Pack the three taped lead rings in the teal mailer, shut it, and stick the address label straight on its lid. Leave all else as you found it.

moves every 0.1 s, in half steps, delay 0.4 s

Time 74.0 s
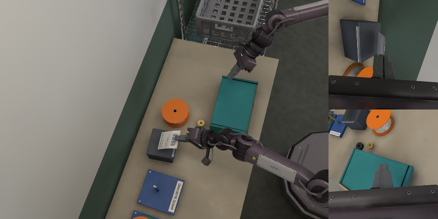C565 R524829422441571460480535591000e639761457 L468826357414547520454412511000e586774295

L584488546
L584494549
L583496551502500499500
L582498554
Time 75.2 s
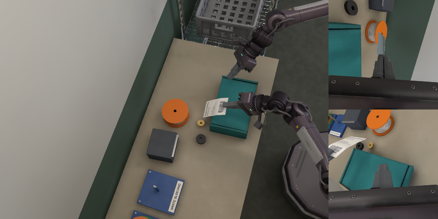C565 R524829422441571460480535591000e638761457 L518821389414547521455412512000e599783299

R460464498492510507500 L528552505
R449462492492510507500 L521558497
R463480475498502504500 L517554493
R483504454503494501500 L515544494
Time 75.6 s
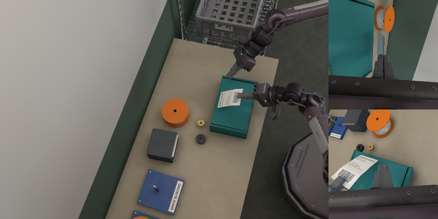C565 R523827423440570461482536591000e638761456 L533825399415547524455412513000e603786306

R508522431505492497500 L513532495
R524532414506492494500 L510526497
R529546423506494494500 L506518499
R522552446504498495500e496522461 L505512497
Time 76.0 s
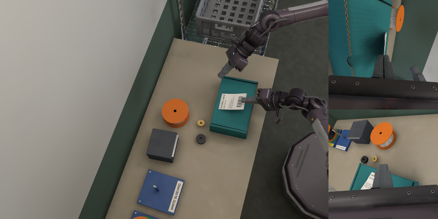C565 R514822419436566460484539591000e632759452 L537838399415547524455412513000e607788309

R513546474 L503506498
R507534492
R504518500
hold
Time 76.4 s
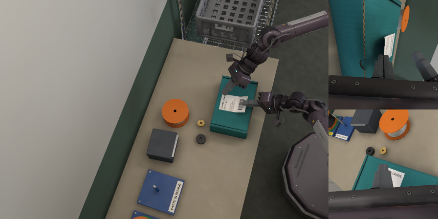C565 R518831403441570460481536591000e631762446 L538843398415547524455412513000e609788310

hold
hold
L503498501500502500500
hold
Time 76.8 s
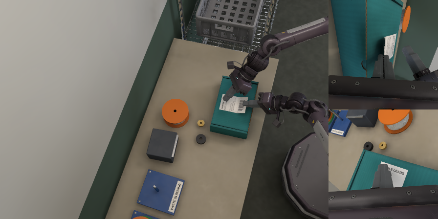C565 R519837401441571460481536591000e630764442 L539844398415547524455412513000e610788310

R502496499
hold
R502496499
hold
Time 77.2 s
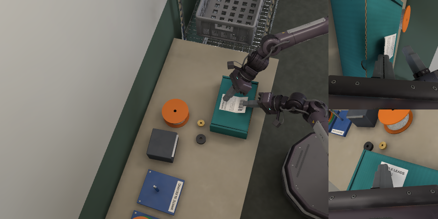C565 R519837401441571460481536591000e630764442 L539844398415547524455412513000e609788310

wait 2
R503508501
R504518500
R503526498
R502532499 L502498499
R503528501
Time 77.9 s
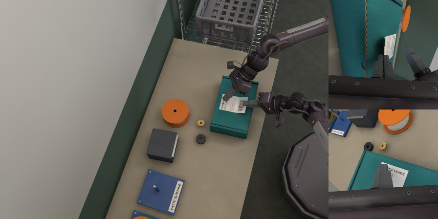C565 R518837401441571460481536591000e630764442 L539844398415547524455412513000e609788310

R504518500 L502496499
R504508500 L502494499
L503492501500500500515
hold
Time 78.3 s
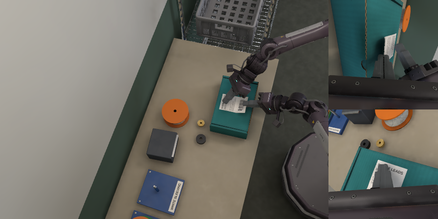C565 R518844401442571460481536591000e628764438 L539844398415547524455412513000e609788310

hold
hold
hold
hold
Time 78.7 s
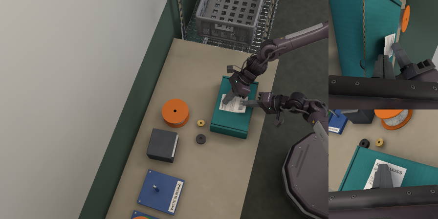C565 R518845401441570460481536591000e628764436 L538843398415547524454412513000e609788310

R504506500502500499500
L507494496
L516490495
L526484492
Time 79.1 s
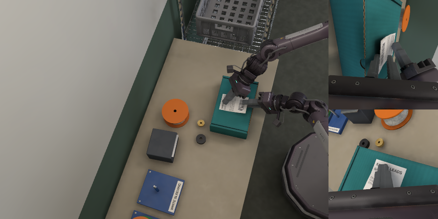C565 R518845401441570460481536591000e628764436 L539843398415547524454412513015e609788310

L531480489
L531480489
R504504500 L525482490500500500529
R509492499 L515480482
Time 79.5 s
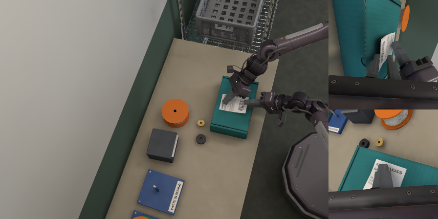C565 R518845401441570460480535591000e628764436 L541841398415547524454412513015e610788309

R515482498 L507478468
R535480489 L501474449
R551486484 L498468432501500502540
R544500488 L497464419501500502533
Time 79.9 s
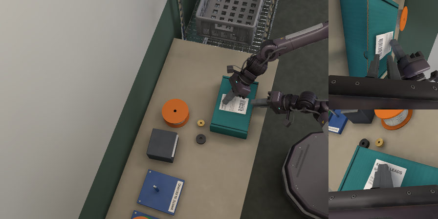C565 R518845401441570460481535592000e628764436 L547837395416548524454412513015e612789306

R521512492 L493462416e482466420
R507520496 L489466421e480462426
R503520498 L489472430e485462435
R503510501 L492478447
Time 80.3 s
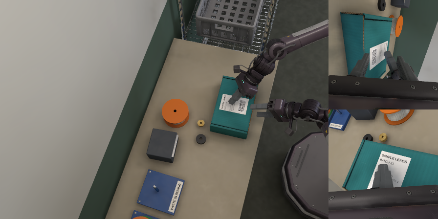C565 R526842399441571461481535592000e636768444 L547831383415547524454412513065e611786294

R505504501 L496486465
R510492501 L500492484
R517480497
R534478492
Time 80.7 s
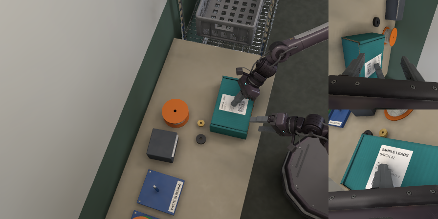C565 R527845398441570461481535592000e637770444 L545824366415547525454412513077e608778277

R552488486
R544504488
R522512494
R508518498
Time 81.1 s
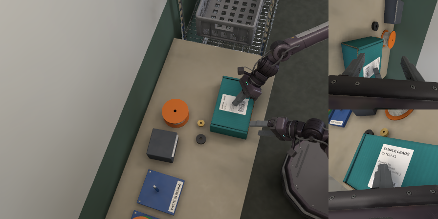C565 R529843397441571461481535592000e639770445 L544823363415547524454412513077e607775272

R503520498
R504512500
hold
hold
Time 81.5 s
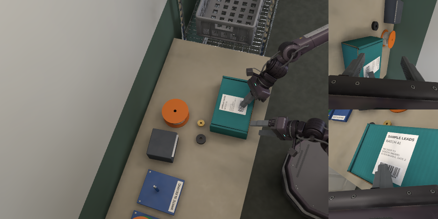C565 R537844396441571461481535592000e646773449 L545823363415547524455412513077e607775272

R506492503
R510478506501500497540
R509458508500500500540
R513446511500500500540
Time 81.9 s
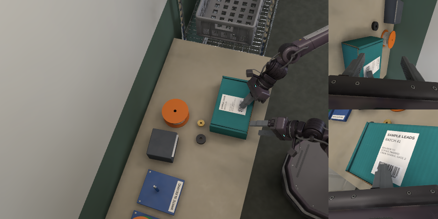C565 R537845395441570460481535592000e646773448 L544823363415547524455412513077e607775272

R521444525500500500540e521492529
R529448539500500500540
R541450550500500500540
R545450557498500501540
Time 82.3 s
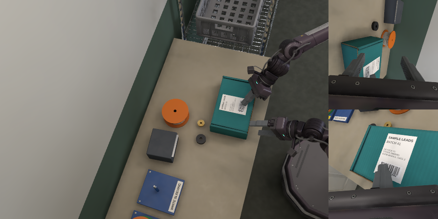C565 R538839397441571461481535592000e647772451 L544823363415547524455412513077e607775272

R541462550498498501531
R530474536500498500500
R514486517
hold
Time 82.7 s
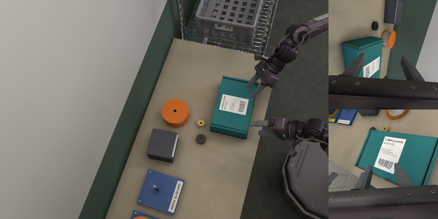C565 R545828406441571461481535592054e655770460 L544823363415547524455412513077e607775272

hold
R502498499
hold
hold
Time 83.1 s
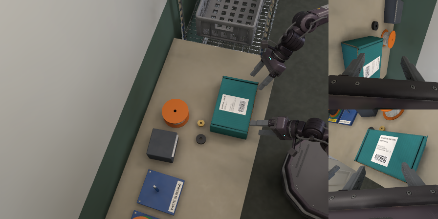C565 R550823413441570460480535591078e661766466 L544823363415547524455412513077e607775272

hold
hold
hold
hold
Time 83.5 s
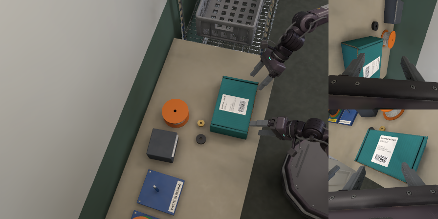C565 R550823413441571460480535591078e661766467 L544823363415547524455412513077e607775272

hold
hold
hold
hold
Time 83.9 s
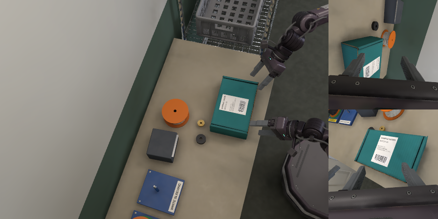C565 R550823413441571460480535591078e661766467 L544823363415547524455412513077e607775272

done
